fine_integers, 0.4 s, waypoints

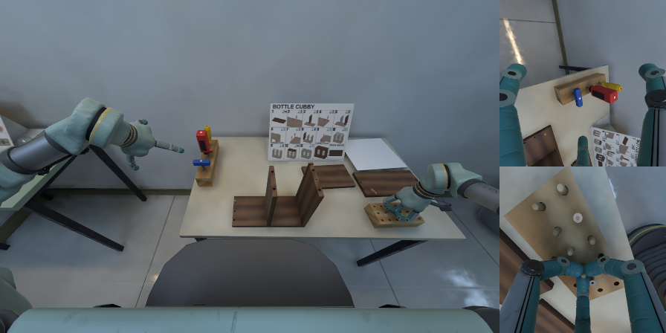R 410 -587 54, 0 0 -100, -53 85 0, 2, tips 0 -8 132, 8 5 132, -8 5 132. L 520 321 310, 60 10 -79, 71 38 59, 142, tips 0 89 143, 77 -44 143, -77 -44 143. Base. Head 0 49. Camera 103 -1 688, 66 0 -75, 0 -100 0
41000,-58730,5407,-8687,30188,-50,236,0,-836,13171,849,534,13199,-779,481,13198,51982,32086,30967,14057,21846,5969,14210,0,8853,14318,7654,-4419,14297,-7662,-4391,14303,0,0,0,14,8515

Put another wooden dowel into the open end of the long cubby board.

40550,-57565,15005,-9209,30033,-52,1870,0,1206,11302,-1751,-996,10162,1821,-1050,10159,51956,32110,30981,14053,21843,5966,14210,0,8857,14317,7604,-4454,14272,-7631,-4471,14361,-6,-6,4,21,8514
